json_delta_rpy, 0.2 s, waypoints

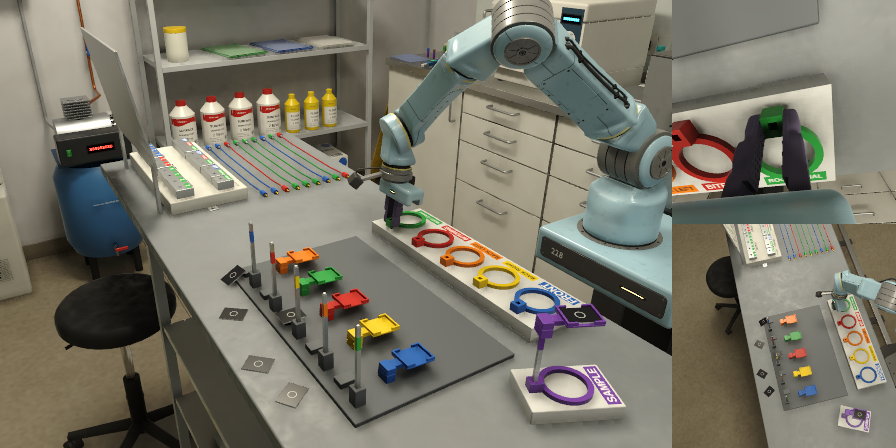R 460 -277 55, 13 1 -99, 1 -100 -1, 17. Base. Camera 1141 680 612, -45 -78 -44, -87 50 -1

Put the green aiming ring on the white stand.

{"arm": {"position": {"x": -1.1, "y": -0.9, "z": -6.0}, "grip": 0.33}, "base": {"forward": 0.0, "left": -0.6, "turn_left": 0.0}}
